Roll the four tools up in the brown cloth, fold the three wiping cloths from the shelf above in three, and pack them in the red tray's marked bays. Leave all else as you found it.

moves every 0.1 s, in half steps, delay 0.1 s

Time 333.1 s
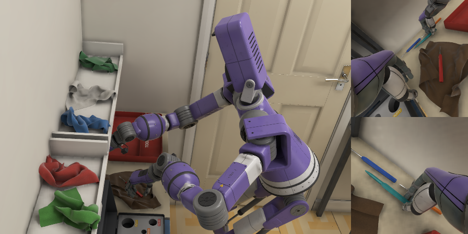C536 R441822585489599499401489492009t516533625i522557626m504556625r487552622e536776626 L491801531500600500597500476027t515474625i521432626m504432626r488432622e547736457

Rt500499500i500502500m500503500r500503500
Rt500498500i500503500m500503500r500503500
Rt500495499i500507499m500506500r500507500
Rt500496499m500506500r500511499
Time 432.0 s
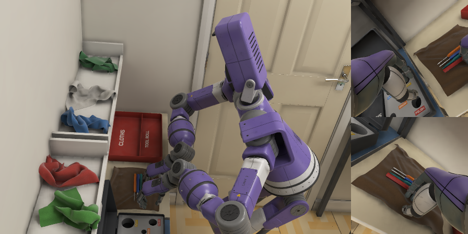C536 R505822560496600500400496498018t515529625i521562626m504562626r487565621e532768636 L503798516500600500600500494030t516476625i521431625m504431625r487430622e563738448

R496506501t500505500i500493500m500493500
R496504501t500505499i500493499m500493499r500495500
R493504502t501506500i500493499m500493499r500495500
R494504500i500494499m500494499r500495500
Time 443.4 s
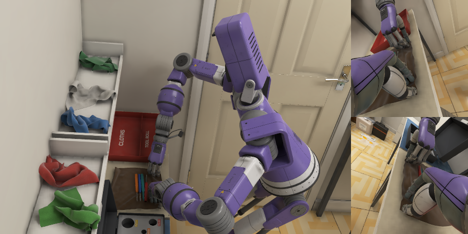C536 R509822582499600497476497403014t515531625i521560626m504559625r488558622e532732664 L512822539499600503528503404011t515468625i521441626m504442626r487441622e551743456

Rt501507500i500493500m500495500r500494500 L499506504t500494500i500506500m500506500r500506500
R500506498t501506500i500493500m500495500r500494500 Lt500494500i500506500m500506500r500506500
R500504498t501506500i500493499m500495500r500494499 L501504504t501493499i500506499m500506499r500506500
R499506498t501507499i500494498m500495500 Lt501492499i500506498m500505499r500505500
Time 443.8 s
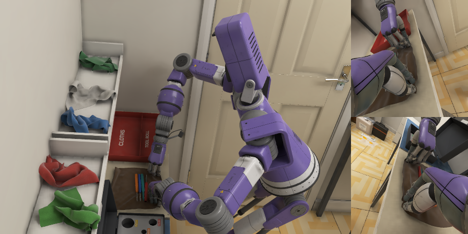C536 R509822581499600497476497403002t514536625i521553626m504553625r488551622e532732664 L511822539499600503528503404000t514463625i521447626m504449626r487448622e550743456

R499506498t500508500m500495500 L499504504t501493499i500503499m501502499
Rt500508499 Lt501488496i499506498m501503498
R500506500t501508497i500497499m500497498 L500506502t502482493i499510496m501505497
R500506500t501517495i499491497m501494497 Lt503478491i498513495m501507496
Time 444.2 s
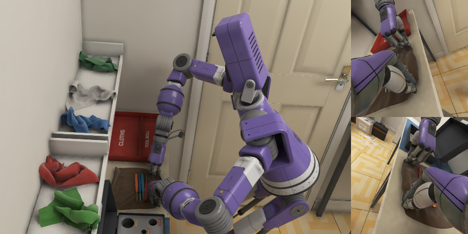C536 R509822581499600497476497403000t515539626i521550625m504549627r488547621e531732664 L511822540499600503528503404000t514462626i522449626m504450626r487453622e550744457

Rt502522492i498487495m501493496
hold
Lm500506497
Lt503479492
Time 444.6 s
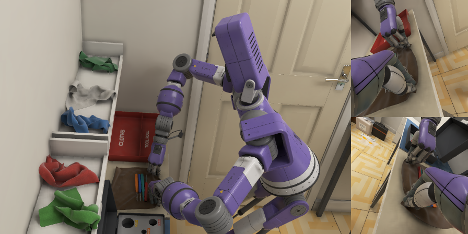C536 R508822581499600497476497403000t513544625i520550625m504547625r488547621e531732664 L511822540499600503528503404000t514461625i520450625m505451625r487453622e550744457

hold
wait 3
R498498501 L500496500
R496490501 L496490499
R492480500e500484502 L492480500
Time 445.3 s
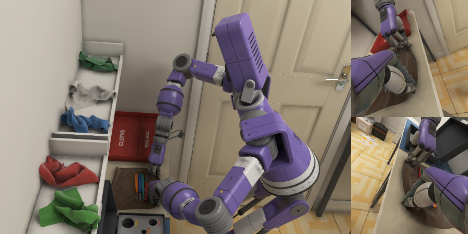C536 R508822581499600497476497403000t513544625i520550625m504547625r488547621e531732664 L511822540499600503528503404000t513461625i520451625m504450626r487453622e550744457

R488474499e501488502 L487474501
R477472500e498484500 L477470500
R471474501e498488500 L469474498
R471478499e500498500 L469480498
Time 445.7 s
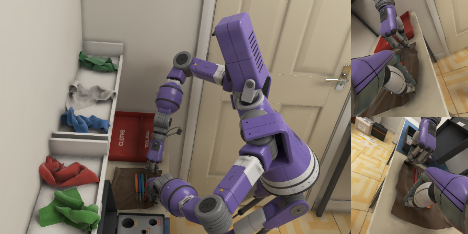C536 R506817581499600497476497403000t513543625i520550625m504547625r488547621e531729664 L508817540499600503528504404000t512461625i520451625m504450626r487453622e549741457

R473482499 L473482501
R480488499t502500499i501500500m500503500r500504500 L481488501
R486492498 L487492501
Rm500503500 L492496498
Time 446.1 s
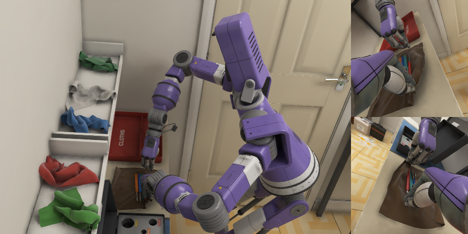C536 R500814581499600497476497403000t514543625i520550626m504547625r488547621e531728664 L503814540499600503528504404000t512461625i520451625m504450626r487453622e547740458

Rt501502499i500498499 L496498499
Rt501504499
R500500500i500498499m500499500
hold
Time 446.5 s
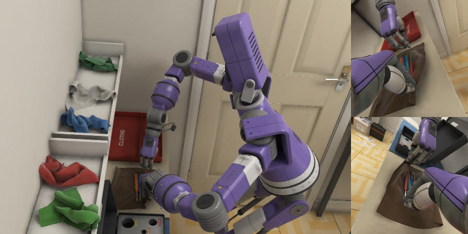C536 R500813580499600497476497403000t514542624i521551626m504550625r488551621e531728664 L502813540499600503528503404000t512461625i520451625m504450626r487453622e547740458

hold
hold
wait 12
R504502501t501502499i500499500m500501500r500501501
R510504501t500494500i500507501m500508501r499508501
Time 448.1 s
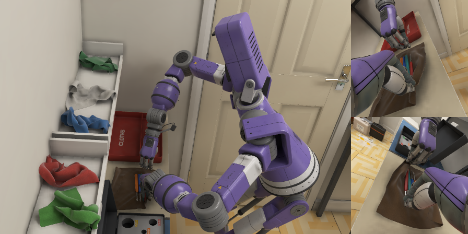C536 R500813580499600497476497403000t514542625i521552626m504550625r488551621e531728664 L502813540499600503528503404000t512461625i520451625m504450626r487453622e547740458

R518506501500498498500t500483500i501516501m500514501r500517501
R523508500t500480500i501519501m500516500r500520501
R527512501t500484500i500515499m501512499r501513499
R529514499m500509499r500507499
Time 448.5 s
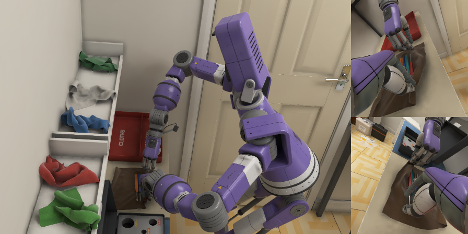C536 R503814580500600497477497403025t514527625i522568627m504564626r487568623e531729664 L502813540499600503528504404000t512461625i520451625m504450626r487453622e547740458

R527518499t501497500r500502499
R523520498t501500500i499500500
R515522500
R508522500
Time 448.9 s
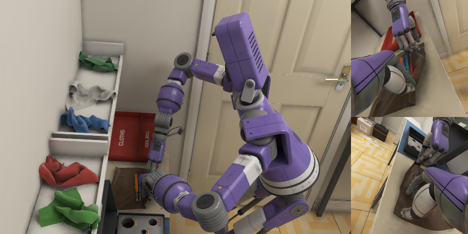C536 R508818580500600497477497403035t515522624i521572626m504571625r488572622e533732665 L502813540499600503528504404000t512461625i520451625m504450626r487453622e547740458

R502518499
R500512500
hold
R500502500
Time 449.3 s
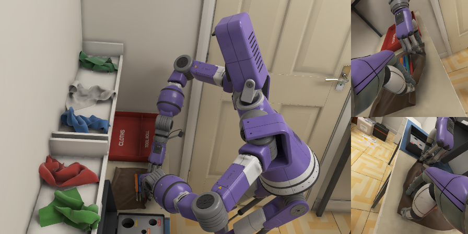C536 R509821580500600497477497403034t515522624i521571626m504571625r488572622e533734665 L502813540499600503528503404000t512461625i520451625m504450626r487453622e547740458

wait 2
R500504500
R500508500
R500510500
R500510500
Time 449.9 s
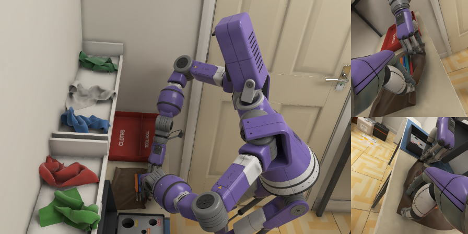C536 R509822580500600497477497403034t515522624i521571626m504571625r488572622e533735665 L502813540499600503528503404000t512461625i520451625m504450626r487453622e547740458

L500500500
R500508500498500500500
hold
R501506502
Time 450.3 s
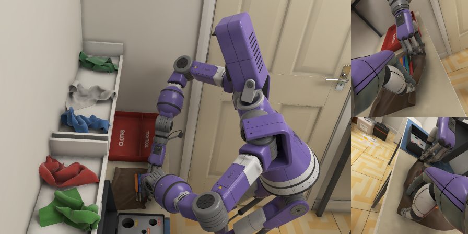C536 R509822580500600497477497403035t515521624i521571626m504571625r488572622e533735664 L502813540499600503528504404000t512461625i520451625m504450626r487453622e547740458

hold
hold
R500506500
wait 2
Rt500505500i500493499m500495500r500495500
R500506500
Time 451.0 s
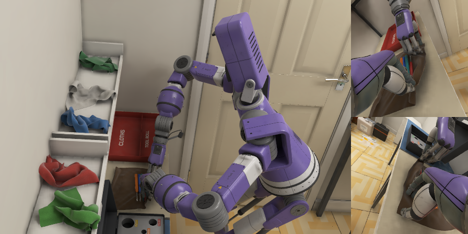C536 R509822580500600497477497403034t515522624i521571626m504571625r488572622e533735665 L502813540499600503528504404000t512461625i520451625m504450626r487453622e547740458

Ri500494500m500495500r500495500
Rt500505500i500496500m500495500r500495500
Rt500505500i500496500m500495500r500495500
Rt500505500i500495500m500495500r500495500
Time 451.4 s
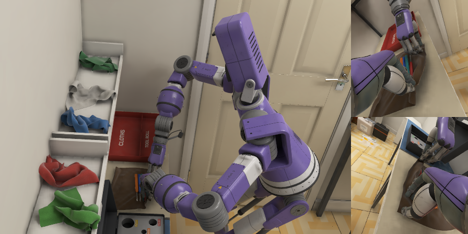C536 R509822580500600497477497403024t515525624i521564625m504564625r488565622e533735665 L502813540499600503528503404000t512461625i520451625m504450626r487453622e547740458

Rt500505500i500495500m500495500r500495500
Rt500506500i500495500m500495500r500495500
Ri500495500m500495500r500495500
Rt500506500i500495500m500495500r500495500
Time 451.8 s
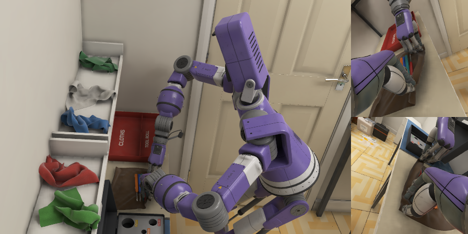C536 R509822580500600497477497403013t514530625i521558625m504558625r488559622e533735665 L502813540499600503528504404000t512461625i520451625m504450626r487453622e547740458

Rt501506500i500495500m500495500r500495500
Rt501507500i500494500m500495500r500495500
Rt501507500i500494500m500494500r500495500
Rt500507500i500493499m500494500r500495500
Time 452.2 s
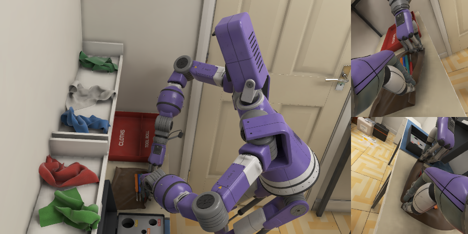C536 R509822580500600496477497403002t515535625i521553626m504552626r487553622e533735665 L502813540499600503528504404000t512461625i520451625m504450626r487453622e547740458

Rt500507499r500495500
Rt501510497i500495498m501497498
R500506500t502517494i499492497m501494497
Rt502522492i499490496m501492496
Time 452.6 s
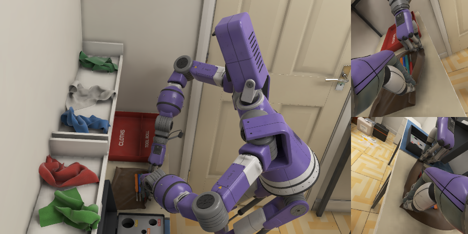C536 R509822580500600496477496403000t515538625i521546624m504550626r487548622e533735665 L502813540499600503528504404000t512461625i520451625m504450626r487453622e547740458

hold
R500506500
R500506498
Ri496493497
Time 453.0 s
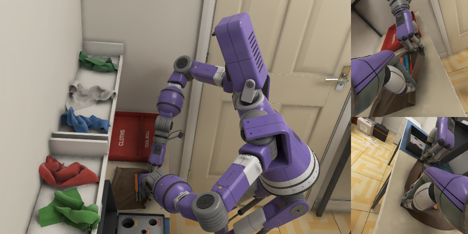C536 R509822580500600496477496403000t515540625i524544624m503549626r487547622e533735665 L502813540499600503528504404000t512461625i520451625m504450626r487453622e547740458

R500508500
R500508500
R500506500
hold
R500506498
hold
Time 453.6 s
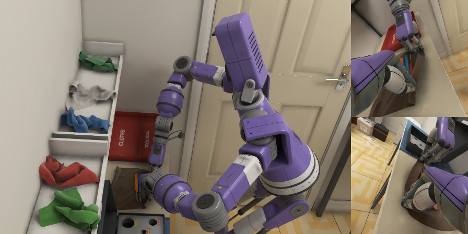C536 R509822579500600496477496403000t515540625i523546624m503549626r487547622e532735664 L502813540499600503528504404000t512461625i520451625m504450626r487453622e547740458

R499508498
hold
R500506500
R500506500
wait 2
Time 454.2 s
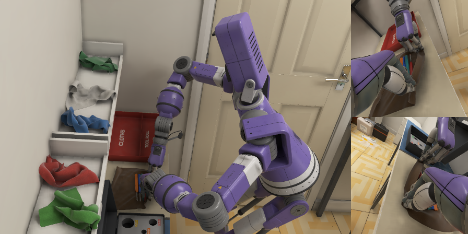C536 R509822579500600496477496403000t515541625i523546624m503549626r487547622e532736664 L502813540499600503528503404000t512461625i520451625m504450626r487453622e547740458

R500506500
hold
hold
R500508500
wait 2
R498502501 L496500499
R497494503 L494500499
R493484504 L492502500
R488474505501502502500 L490502499500502500500
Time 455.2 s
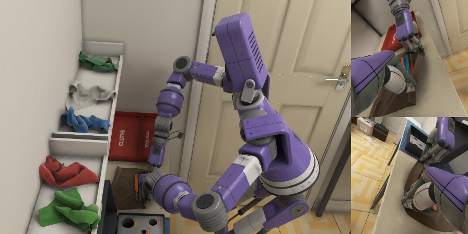C536 R508822579500600496477496403000t515541625i523546624m503549626r487547622e532735664 L501813540499600503528504404000t512461625i520451625m504450626r487453622e547740458

R482474506 L488502499
R474476504 L486504498
R466478504 L485504500
R464480503 L486506498
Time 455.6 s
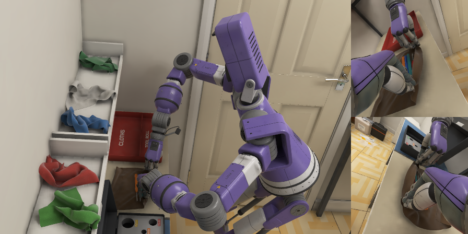C536 R504816580499600497476497403000t514541625i523546624m503549626r487547622e532731665 L499814540499600503527504404000t512458624i520451625m504452625r487453622e546740459

R462490503 L488506499
R465500501 L485506500
R469506500 L488506499
R473506499 L490504499
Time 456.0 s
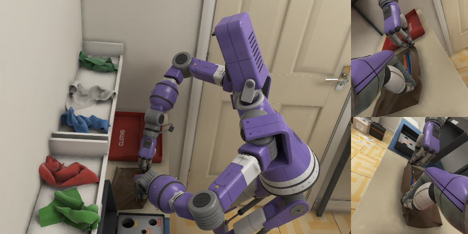C536 R497815580499600497476497403000t514541625i523546624m503549626r487547622e530730663 L496815540499600503527504404000t511458624i520452625m504451625r487453622e544741461

R480506499 L492502500
R484506500 L494502500
Re495498495
hold
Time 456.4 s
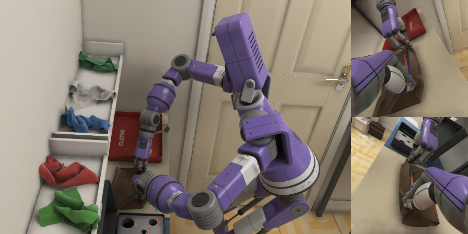C536 R493816580499600497476497403000t514541625i523546624m503549626r487547622e529732661 L494815539499600503527503404000t511458624i520452625m504451626r487453622e543742461

hold
hold
R496500501 L496500499
R489502501 L490502499
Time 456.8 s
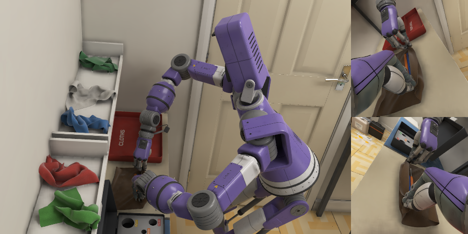C536 R493816580499600497476497403000t514541625i523546624m503549626r487547622e529731661 L494815539499600503527503404000t511458624i520452625m504451626r487453622e543742461

R483502502 L484504498
R479504503 L480504497500498500500
R475502502498500500500 L476504496
R473504501 L474504497
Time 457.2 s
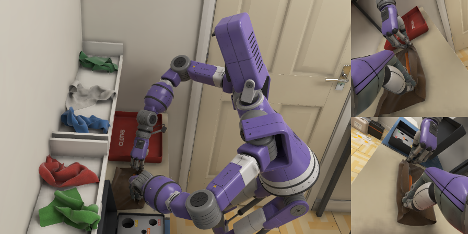C536 R489816581499600497476497403000t514541625i523546624m503549626r487547622e528733660 L491816539499600503528504404000t511458624i520452625m504451626r487453622e542743462

R475502502 L474506497e489500512
R479504503 L478504496
R483502502 L484502498
R489502501 L490502498
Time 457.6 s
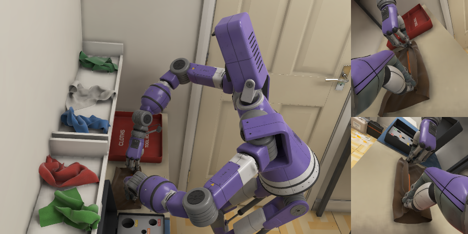C536 R484817581499600496476496403000t514541625i523546624m503549626r487547622e528735658 L486817538499600503528504404000t511458624i520452625m504451626r487453622e540743465

L494502499
hold
R500500500
hold
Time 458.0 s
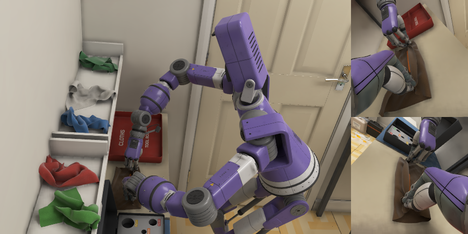C536 R483817581499600496476496403000t514541625i523546624m503549626r487547622e528736658 L485817538499600503528504404000t511458624i520452625m504451626r487453622e540744466

hold
Rt502516494i497493497m501495497r500501500 L498500500t505485495i500507497m500504498r500498500
R498502501t501504497i499503500m501504499r500508500 L499500498t504497498i501497500m500495500r500490501
R497502505t501491499i500514501m501514499r500516500 L497502495t504510500i501485501m500487500r500486500
R497504505t501486500i500519501m501513500r500517500 L495504495t504515501m500485500r500486500
R494504507t502486501i500515501m500514500 L495504495t504516501i500482499m500487500r501492499
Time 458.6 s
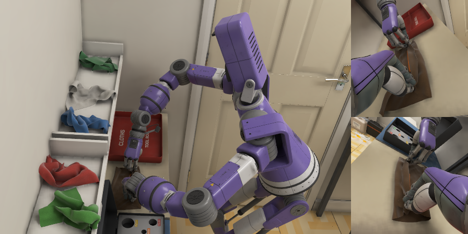C536 R483817582499600496476496403002t514538624i522552626m504557625r487558622e528737658 L484817538499600503528504404003t513462624i521446626m504443625r487443622e540744466

R492504506t500492501i499511500r500507500 L495504495t501509500i500489499r500492499
Rm500504500r500503500 L496504493t500502500i500495500
R497502503 L497502495r500496500
R497502503 L499502496
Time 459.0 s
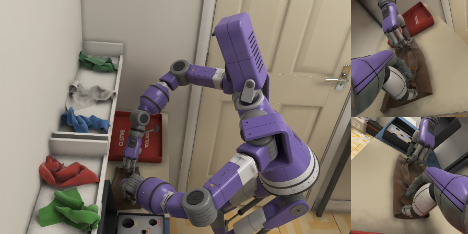C536 R481818583499600496476496403025t515527625i521566626m504567625r487567622e528738658 L483818536499600503528504404026t515474624i521432625m504433625r487433621e540744466

R497502503 L499502498i500501500
hold
L498500500
hold
L500500500
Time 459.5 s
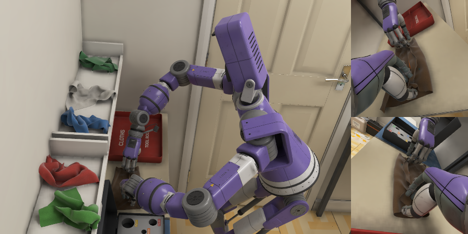C536 R481818583499600496476496403026t515527625i521567626m504567626r487567622e528738658 L483818536499600503528504404025t515473625i521433625m504433625r488433621e540745466

hold
R500498500 L500498500
R500488500502502500500 L500488498500498502500
R501476502502506500500 L501474496500494502500
R504466501500510500500e499464510 L504462493500488500500
R505464497500516500500e495454505 L504458491500484500500
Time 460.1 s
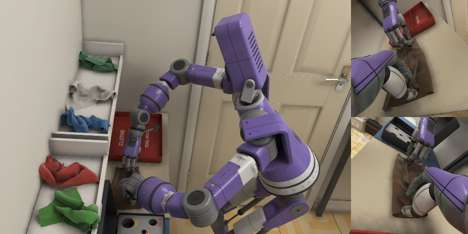C536 R481816583499600497474497403025t515527625i521567626m504567626r487567622e528736659 L483816536498600503530504405025t515473625i521433625m504433625r488433621e540743465

R508474494502524500500e495450503 L507468489498478500500
R513486491502530499500e493460496 L510480486498472500500
R516494487500532498500e498478500 L514484485500468498500
R516496486500532498500 L516486487500468498500
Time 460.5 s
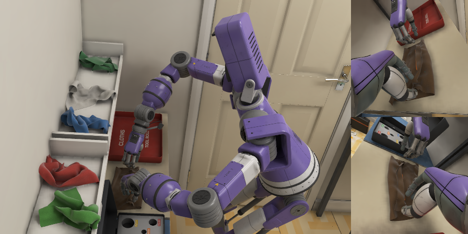C536 R483811582498600498460498409025t515527625i521567626m504567626r487567622e528727660 L484809533498600502544503410025t515473625i521433625m504433625r488433621e543738460

R516494486500532498500 L514486487498466500500
R513496489500534498500 L514488487498466500500
R513496489500534500500 L514486487500466498500e519490484
R513496489502532500500 L512486486500468498500
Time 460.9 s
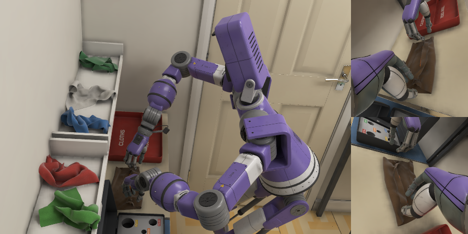C536 R486810580500600499440499420025t515527625i521567626m504567626r487567622e529729661 L487806530498600501564502423025t515473625i521433625m504433625r488433621e548736456

R514496487502532500500 L512486485499468498500
R514496487502534499500 L514488485498468500500
R513496489500530500500 L511490488500472500500
R511496490500524500500 L508490492500476500500
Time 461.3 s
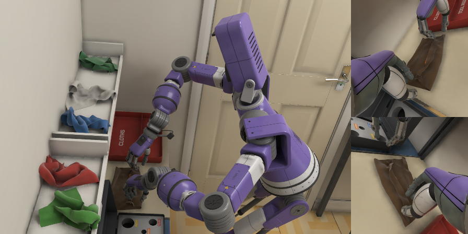C536 R489809577500600500423500436025t515527625i521567626m504567626r487567622e530735661 L490804527499600500580501439025t515473625i521433625m504433625r488433621e552735453

R508498494500516500500e494504490 L506494493499482498500
R505498495500512500500 L505494495498486500500
hold
L502498499500498500500
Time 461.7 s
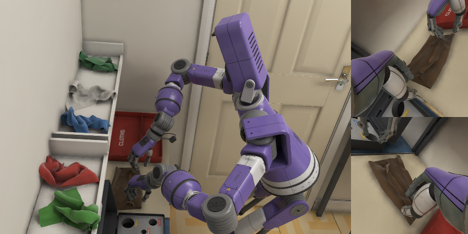C536 R490808576499600500415499447025t515527625i521567626m504567626r487567622e529737659 L492802526499600500587501451025t515473625i521433625m504433625r488433621e553736453

hold
hold
R501500496503504497500t500499500i500501500m500502500r500502500 L500500498
R501500490504510493500t500493500i500507500m500507500r500507500 L501500496500498500500
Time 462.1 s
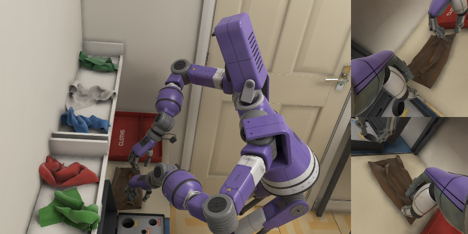C536 R491808576499600500415499448025t515527625i521567626m504567626r487567622e529737659 L492802526499600500588501452025t515473625i521433625m504433625r488433621e554736452

R501502482505516489500t500489500i500510500m500511500r500511500 L502500492
R501502480503518486500i500509500 L502498490500496500500
R502502476506522485500 L504498491
R501502473506526483500m500501500r500501500 L505496489500496498500
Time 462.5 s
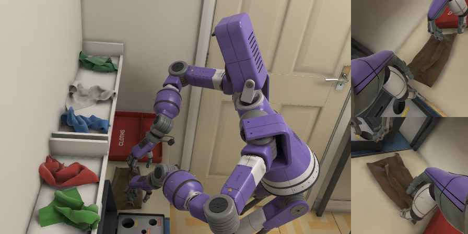C536 R491808573507600502410507456044t515518625i521576626m504577626r487577622e526738654 L492802524499600500588501453025t515473625i521433625m504433625r488433621e555736452

R500502469507526481500 L505498489500496498500
R501504471507526481500 L503496488500494500500
R501504471507526481500 L505496489
R501504473506526483500 L505496489500496500500
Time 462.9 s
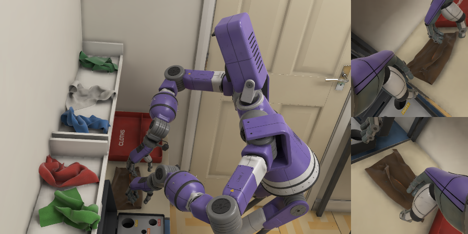C536 R492809567520598504406520474047t515516625i521578626m504578626r487578622e521738644 L493801522500600500590500456025t515473625i521433625m504433625r488433621e556735451

R500508477506522485500e486500457 L504498491500496500500
R499512481503518486500 L502498490500496500500
R497516489502512490500 L502500492
R498518493501508494500 L503500497500498498500
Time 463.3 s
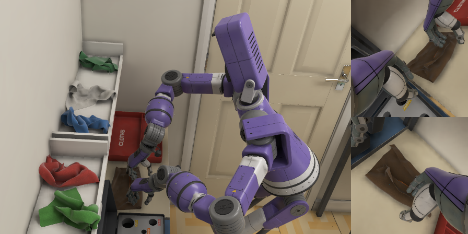C536 R492810563532595504406532490047t515516625i521578626m504578626r487578622e518739635 L494800520500600500591500459025t515473625i521433625m504433625r488433621e558735450

L502500499
R500506500
hold
hold
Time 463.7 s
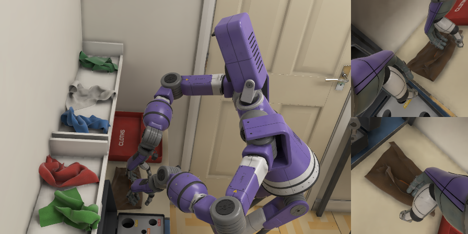C536 R492813562534594503406535494047t515516625i521578626m504578626r487578622e518741633 L494800519500600500591500459025t515473625i521433625m504433625r488433621e559734449

hold
R500502500
R500506500
R500508500498500500500
R500508500
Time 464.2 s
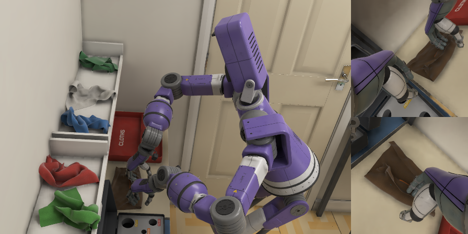C536 R492813562534594503406534494047t515516625i521578626m504578626r487578622e518741633 L494800519500600500591500459025t515473625i521433625m504433625r488433621e559734449

R498508500
R500508500
R500508500
R500506500
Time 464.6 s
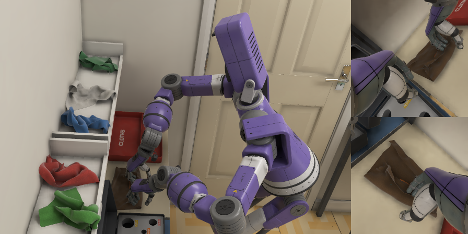C536 R492815562535594502406535493047t515516625i521578626m504578626r487578622e518742633 L494800519500600500591500459025t515473625i521433625m504433625r488433621e559734449

R500504500
hold
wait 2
R500502500
R500504500500500502500
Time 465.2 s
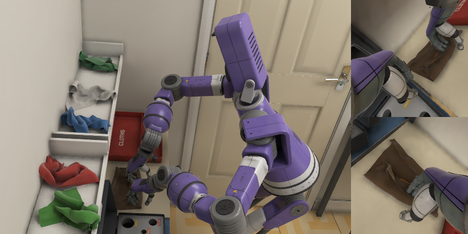C536 R492816562535594502406535493047t515516625i521578626m504578626r487578622e518743633 L494800519500600500591500459025t515473625i521433625m504433625r488433621e559734449

R500506500
R502504500
R500500500
hold
